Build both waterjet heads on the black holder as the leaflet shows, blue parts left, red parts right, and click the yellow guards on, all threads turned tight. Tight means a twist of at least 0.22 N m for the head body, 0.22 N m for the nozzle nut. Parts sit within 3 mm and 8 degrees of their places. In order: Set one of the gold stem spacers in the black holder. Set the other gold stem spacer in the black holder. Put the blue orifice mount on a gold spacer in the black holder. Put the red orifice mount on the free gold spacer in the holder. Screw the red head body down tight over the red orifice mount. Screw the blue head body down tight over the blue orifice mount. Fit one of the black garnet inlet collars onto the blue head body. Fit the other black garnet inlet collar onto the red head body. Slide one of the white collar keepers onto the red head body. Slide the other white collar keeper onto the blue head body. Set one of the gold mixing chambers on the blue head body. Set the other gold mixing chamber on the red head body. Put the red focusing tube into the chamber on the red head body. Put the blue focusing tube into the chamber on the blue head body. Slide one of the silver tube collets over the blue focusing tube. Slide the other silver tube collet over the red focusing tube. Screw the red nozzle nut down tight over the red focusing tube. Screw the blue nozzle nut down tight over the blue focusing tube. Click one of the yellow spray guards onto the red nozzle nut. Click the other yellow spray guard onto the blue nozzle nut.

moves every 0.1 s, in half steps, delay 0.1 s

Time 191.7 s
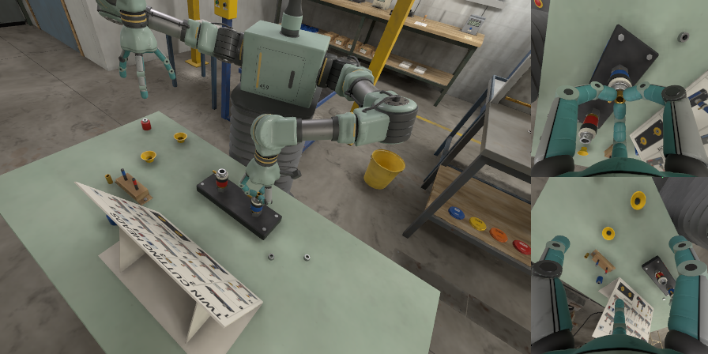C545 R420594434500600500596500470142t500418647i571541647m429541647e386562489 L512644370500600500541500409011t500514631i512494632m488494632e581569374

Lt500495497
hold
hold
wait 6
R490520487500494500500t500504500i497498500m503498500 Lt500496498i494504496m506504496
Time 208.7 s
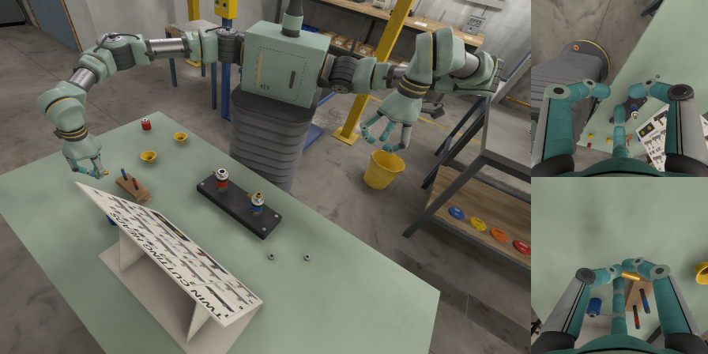C545 R381657391500600500585500553004t500498643i513505645m487506645e390587461 L587593382500600500540500408029t500522633i519489632m480489632e648553414

Rt500504498i483496491
R500494502496496499500
R501490504491490497500m517497491
R501486504485484496500
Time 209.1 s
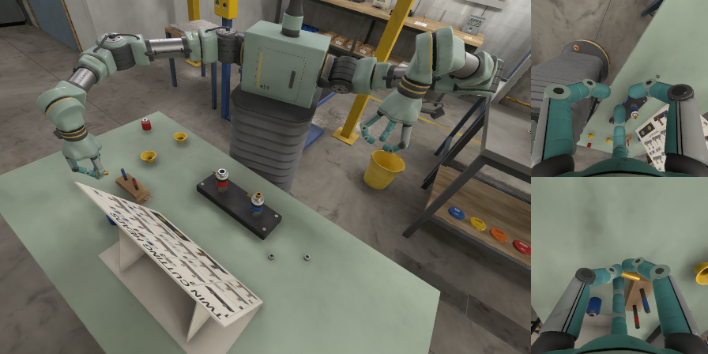C545 R381657391501600499584500555004t500498643i513505645m487506645e390587461 L587593382500600500540500408029t500522633i519489632m480489632e648553414

R501486504481480495500t500503498
R500486502479478493500
R498488502477478493500
R498490500475476494500
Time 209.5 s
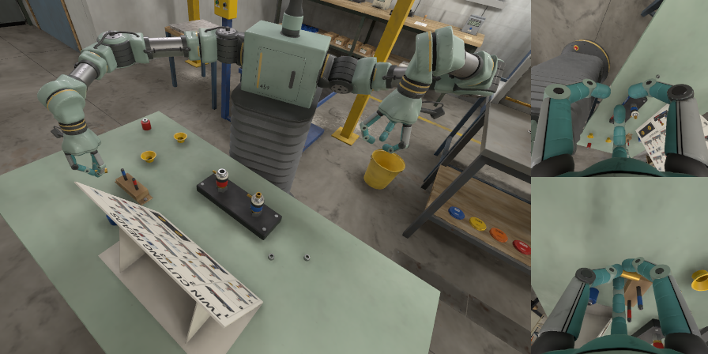C545 R381655391505599488576504564004t500498643i513505645m487506645e388587467 L587593382500600500540500408029t500522633i519489632m480489632e648553414

R498496500473474494500
R498496498471472496500
R498498498471472496500i482496490
R498498498471472498500
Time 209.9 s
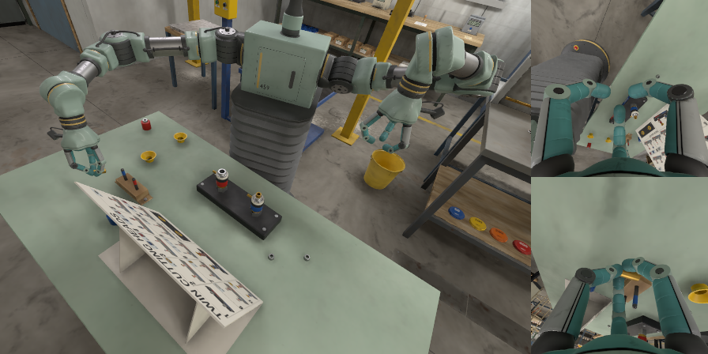C545 R381655390510596475567512573004t500498643i513505645m487506645e386589475 L587593382500600500540500408029t500522633i519489632m480489632e648553414

R498498498469472499500t500503499
R498498498468474501500i483497491
R498498498468474501500t500502499
R498498498468474503500i482497491m518496491
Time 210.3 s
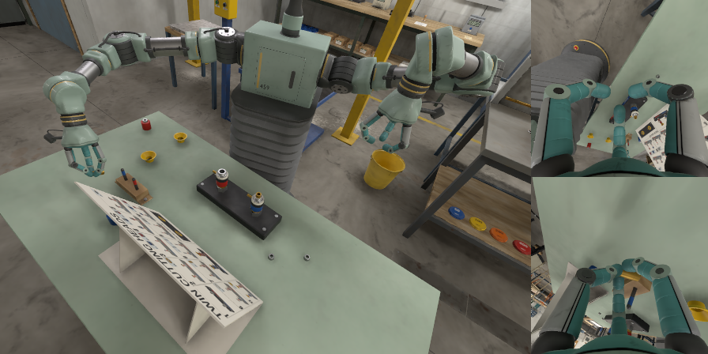C545 R380655389517589457552529581004t500498644i513505645m487506645e384592482 L587593382500600500540500408029t500522633i519489632m480489632e648553414

R497498496468476503500
R497498496468476503500
R499500496466478505500m517497491
R500498498467478507500
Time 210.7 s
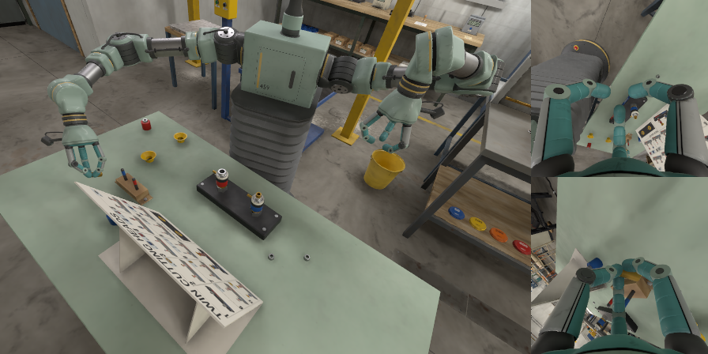C545 R380655388523581445540543581005t500498644i513505645m487506645e384595487 L587593382500600500540500408029t500522633i519489632m480489632e648553414

R498498498465478507500m518497491
R498498498465478507500
R497500496465480509500
R497500496465482509500
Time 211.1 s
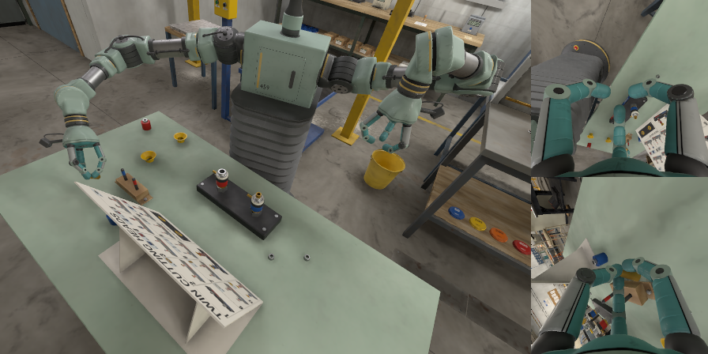C545 R379654387529567432525564573005t500498644i513505645m487506645e384598492 L587593382500600500540500408029t500522633i519489632m480489632e648553414

R499500496465482511500
R499500496465484511500
R499498496463484512500
R499500496464486514500
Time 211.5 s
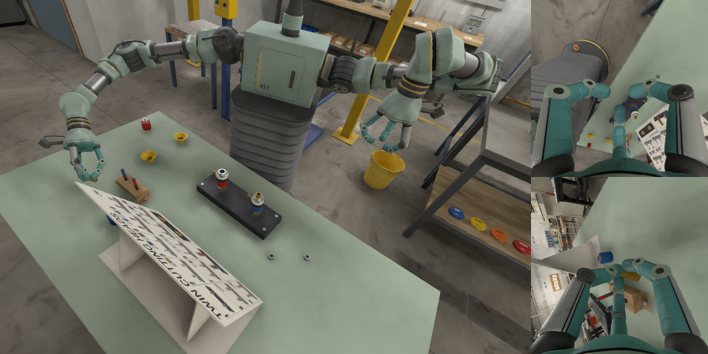C545 R379655385532555423514578561005t500498644i513505645m487506645e385603494 L587593382500600500540500408029t500522633i519489632m480489632e648553414

R498502498464488514500t500501500
R500504498466488513500
R500508498468490513500i482497490
R500512500472492512500
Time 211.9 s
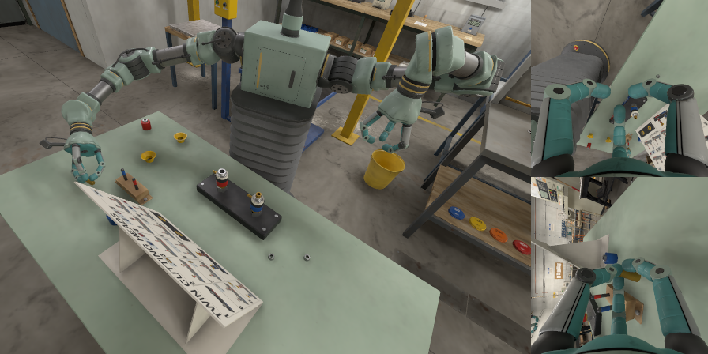C545 R378655384536538415502591541005t500497644i513505645m487506645e387610495 L587593382500600500540500408029t500522633i519489632m480489632e648553414

R500516502475494510500
R502516502477496510500
R502516502479496507500
R502514502485496506500
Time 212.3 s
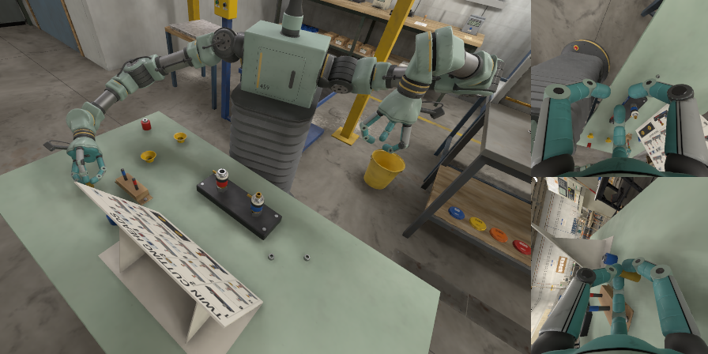C545 R378658384537526411495596526005t500497644i513506645m487506645e390618494 L587593382500600500540500408029t500522633i519489632m480489632e648553414

R502506502490498503500t500501499
hold
R502496502
hold
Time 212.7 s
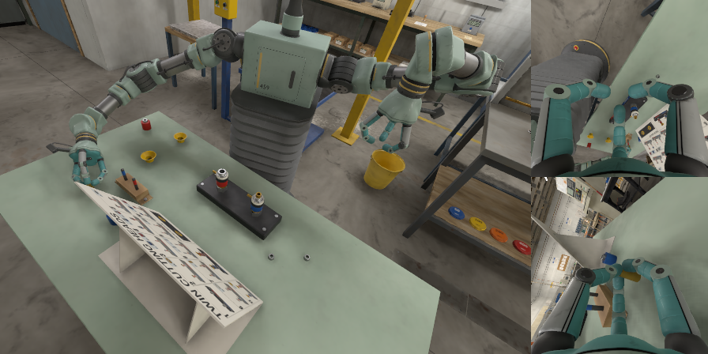C545 R378660384537522410492598521005t500497644i513506645m487506645e392622493 L587593382500600500540500408029t500522633i519489632m480489632e648553414

hold
R504504501e498510498
R504510501e499514496
R504516501
R500512502
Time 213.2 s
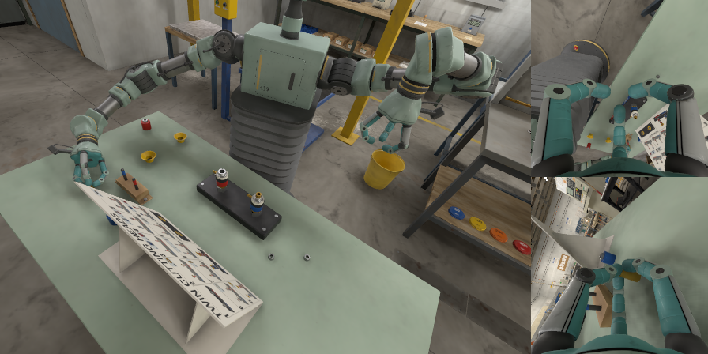C545 R379661384537522410493598521005t500497644i513505645m487506645e392624493 L587593382500600500540500408029t500522633i519489632m480489632e648554414

hold
hold
R502498502
hold
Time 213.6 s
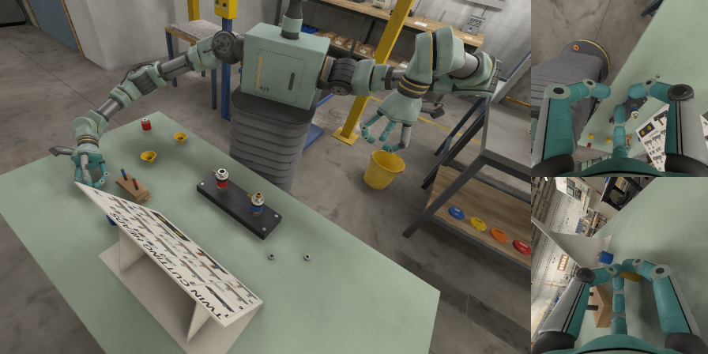C545 R378663384537522410493598521005t500497644i513505645m487506645e392625493 L587593382500600500540500408029t500522633i519489632m480489632e647554414

Rt500501500
Ri487496494m513496494
Rt500501500i495499498m505499498
R502498502500500502500t500499500i500501500m500501500
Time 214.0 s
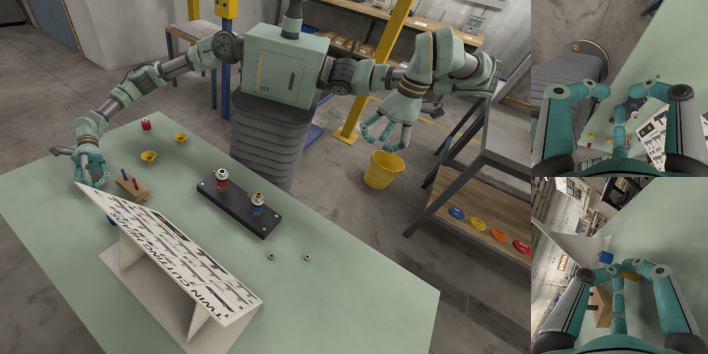C545 R379663384537522410492598521005t500496645i513505645m487505645e392625493 L587593382500600500540500408029t500522633i519489632m480489632e647554414

Rt500498500i502502500m498502500
Rt500497500i502502500m497502500
Rt500496500i503503500m497503500
R500494502t500482501i511508501m490508501
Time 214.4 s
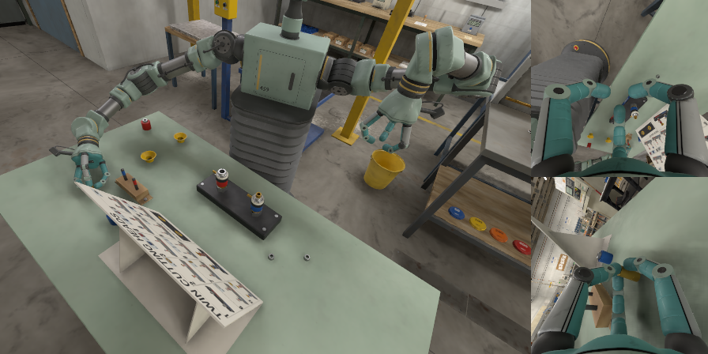C545 R379663384537522410492597521011t500494645i515506645m484507645e392625493 L587593382500600500540500408029t500522633i519489632m480489632e647554414

R500478502t500482501i509507501m492507501
R500460502502500500500t500485501i506505501m495504501
R500452500510500502500i500501501
R500458500519500507500m501500500
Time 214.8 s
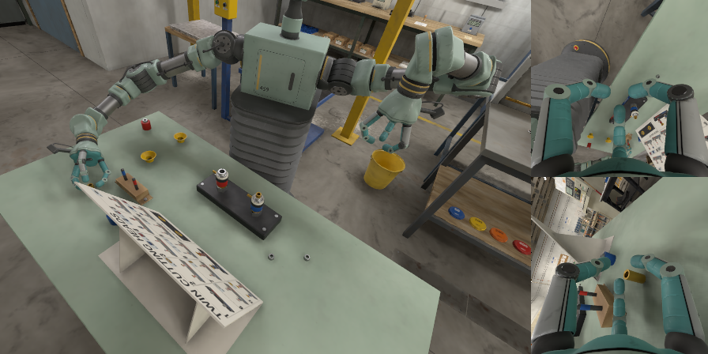C545 R378659384537523410492597522036t500476646i524513646m477513646e391623494 L587593382500600500540500408029t500522633i519489632m480489632e647554414

R502470500528500512500
R502480500532500513500
R502486500533500515500
R502488502533500515500
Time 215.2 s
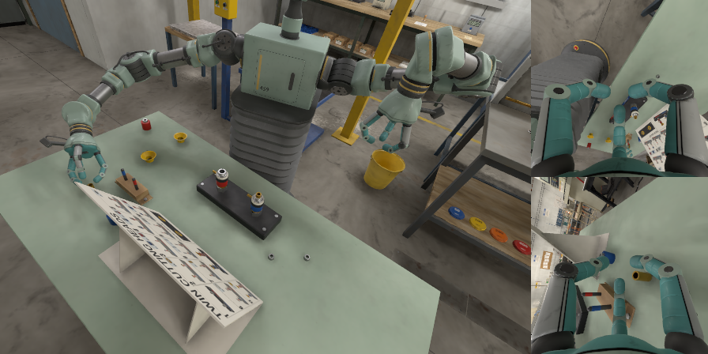C545 R378655384535541416485591538036t500474646i523513647m477513646e387613495 L587593382500600500540500408029t500522633i519489632m480489632e647554414

R502488502535500515500
R502488500534500513500
R502488500534500513500
R502490500535500515500
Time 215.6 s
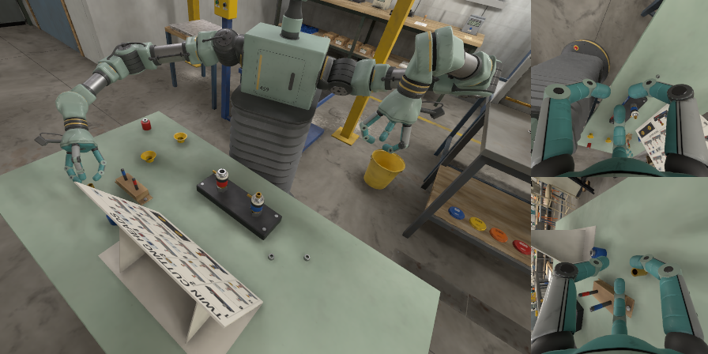C545 R378654384531560426478580556036t500474646i522513647m478513646e385604492 L587593382500600500540500408029t500522633i519489632m480489632e647554414

R502488498535500515500
R502488498535500515500
R502490498535500515500
R502490500535500515500
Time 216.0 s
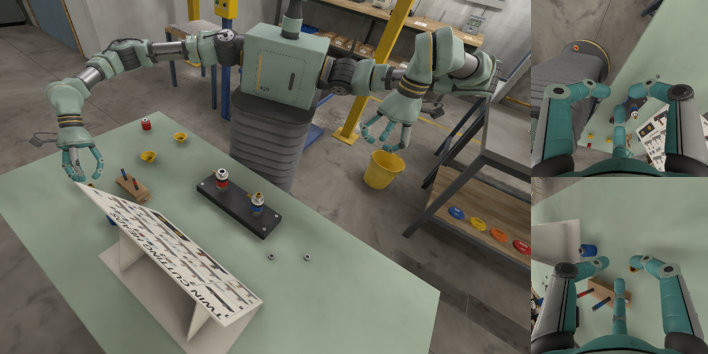C545 R378653383526575439472566570036t500474646i522513647m478513646e385599486 L587593382500600500540500408029t500522633i519489632m480489632e647554414

R504490497535500515500
R502488498533500515500
R502490498533500515500
R502490498535500515500
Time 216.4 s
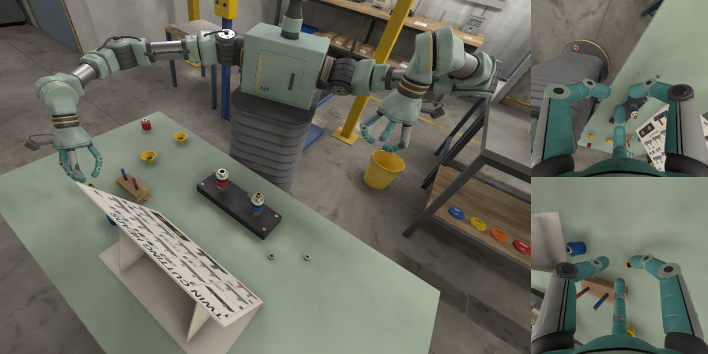C545 R378652383518589457467547582036t500474646i522513647m478513646e385595477 L587593382500600500540500408029t500522633i519489632m480489632e647554414

R504490497535500515500
R504490497535500515500
R504490497535500515500
R504492497534500513500
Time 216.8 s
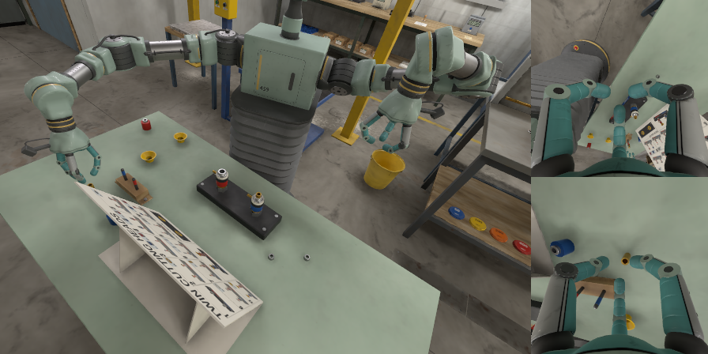C545 R378651383510597477464525590036t500474646i522513647m478513646e388590466 L587593382500600500540500408029t500522633i519489632m480489632e647554414

R504492499530500514500
R502492500526500512500
hold
R502494502509500503500
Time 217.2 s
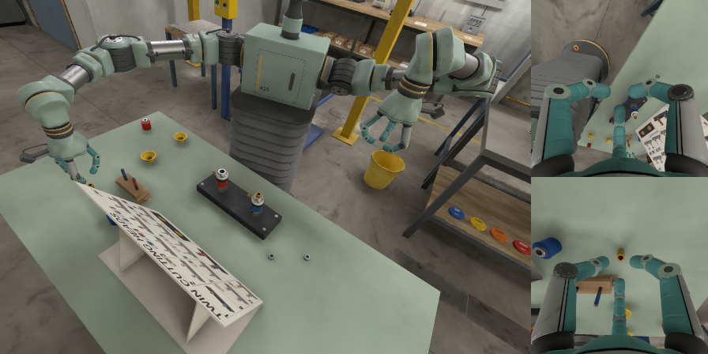C545 R378650383501600498462502593036t500474646i522513647m478513646e393586454 L587593382500600500540500408029t500522633i519489632m480489632e648554414

R501498504
hold
hold
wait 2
Rt500497501i502502500m498501501
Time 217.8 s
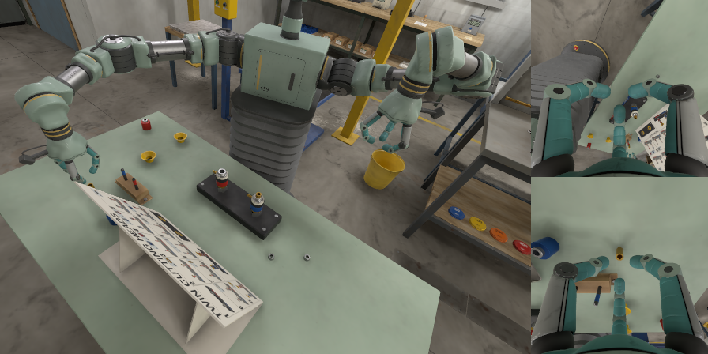C545 R378650383500600500462500593036t500474646i522513647m478513646e395585452 L587593382500600500540500408029t500522633i519489632m480489632e648554414

Rt500483505i514508504m486508504
Rt500463505i531518504m469518504
Rt500455501i542524500m458524500
Rt500461496i536521496m464521496
Rt500477495
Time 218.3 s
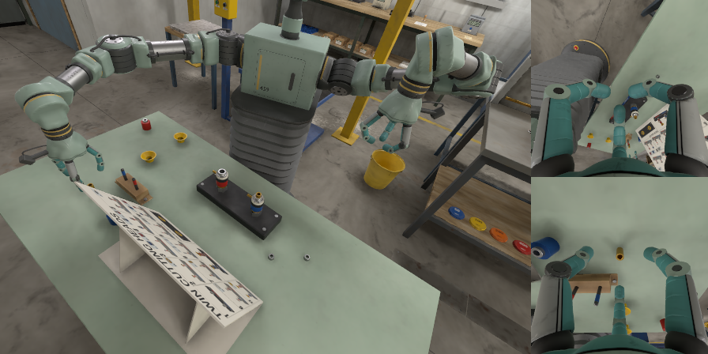C545 R378650383500600500462500593099t500441652i549528652m451528651e395585452 L587593382500600500540500408029t500522633i519489632m480489632e648554414

hold
hold
hold
R500516502498482500500t500511500i494497500m506496500
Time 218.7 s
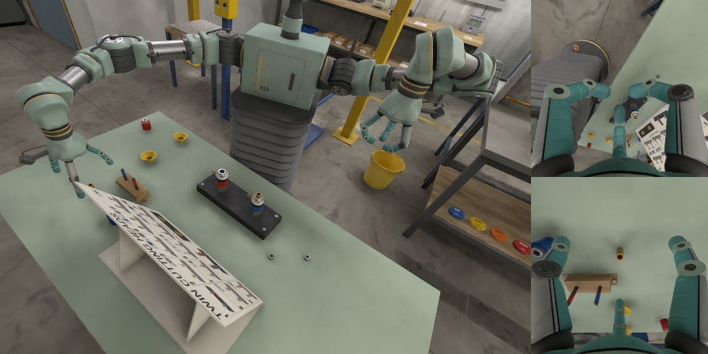C545 R378650383500600500462500593142t500418647i570541647m430541647e395585452 L587593382500600500540500408029t500522633i519489632m480489632e648554414

R500534502498466500500t500513500i490494500m510494500
R501548504500456500500t500511500i491494500m510494500
R502544502500458500500t500507499i491495499m509495499
R502530502500472500500t500505500i491495500m510494500
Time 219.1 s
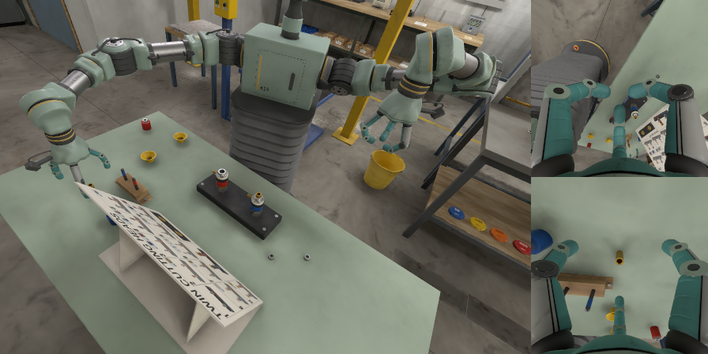C545 R378655383500600500448500585125t500430647i562535647m439535647e395587452 L587593382500600500540500408029t500522633i519489632m480489632e648554414

Rt500505500i491495500m510494500
R501500504500496500500t500506500i490494500m511494500
Rt500507500i491495500m510494500
Rt500507500i491495500m510494500
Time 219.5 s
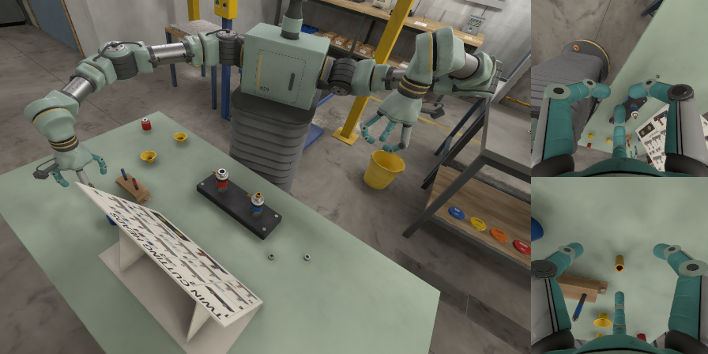C545 R378660383500600500438500578107t500436647i553530647m449530647e395589451 L587593382500600500540500408029t500522633i519489632m480489632e648554414

Rt500508500i490494500m510494498
Rt500508500i490494497m510494494
Rt500508500i490494493m510494490
Rt500508500i490494488m511494488
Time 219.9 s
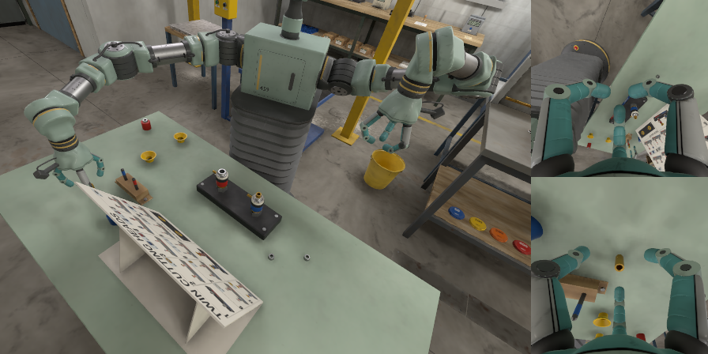C545 R378660383500600500437500578079t500447647i540523646m463521644e395589451 L587593382500600500540500408029t500522633i519489632m480489632e648554414

Rt500511495i490494489m510494492
Rt500512491i490495492m510495495
Rt500512488i491495496m508496498
Rt500512490i493496499m505497499
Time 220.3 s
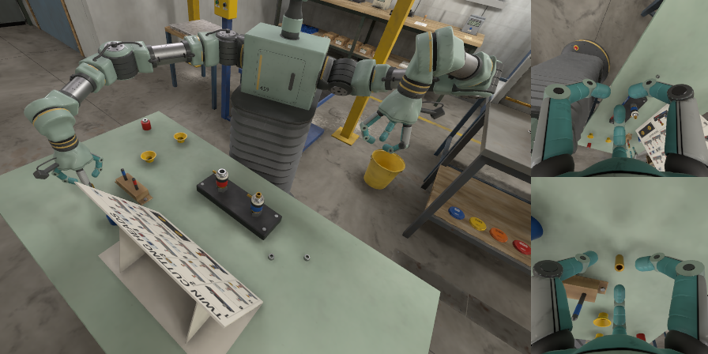C545 R378660383500600500437500578051t500459643i527515634m475514633e395589451 L587593382500600500540500408029t500522633i519489632m480489632e648554414

Rt500510494
Rt500507497
Rt500505499
Rt500505500
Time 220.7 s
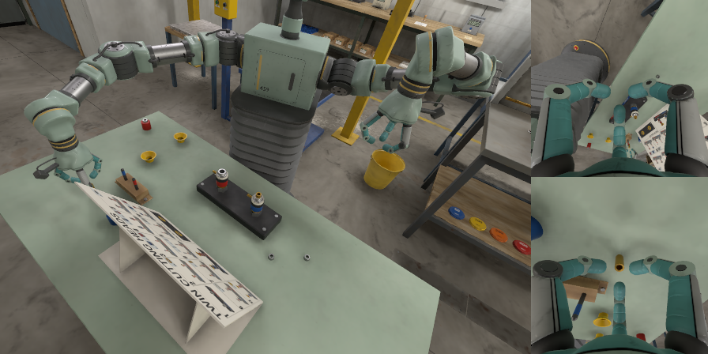C545 R378660383500600500437500578033t500472633i520512633m480511632e395589451 L587593382500600500540500408029t500522633i519489632m480489632e648554414

Rt500497501i494496496m506497497
Rt500502500i499500500m500500501
Rt500502500m499500501
Ri503502502
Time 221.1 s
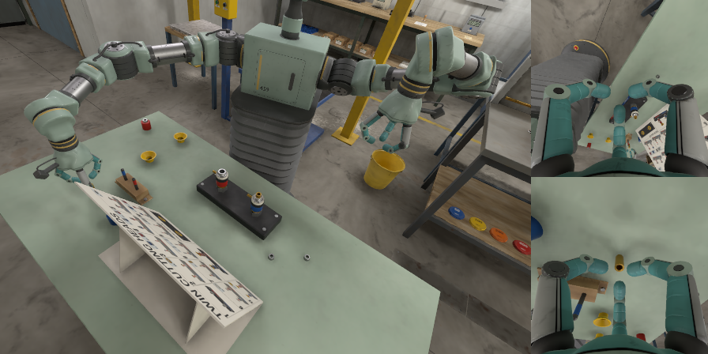C545 R378660383500600500437500578028t500474633i517510631m483510631e395589451 L587593382500600500540500408029t500522633i519489632m480489632e648554414

hold
R503506504i501500500
R503520506
R503532508
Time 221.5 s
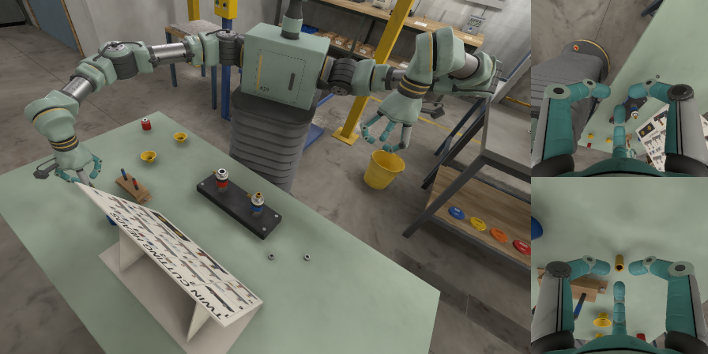C545 R378660383500600500437500578029t500477633i519511633m480511633e395589451 L587593382500600500540500408029t500522633i519489632m480489632e648554414

R503538506
R503538504
R502538502
R500534502
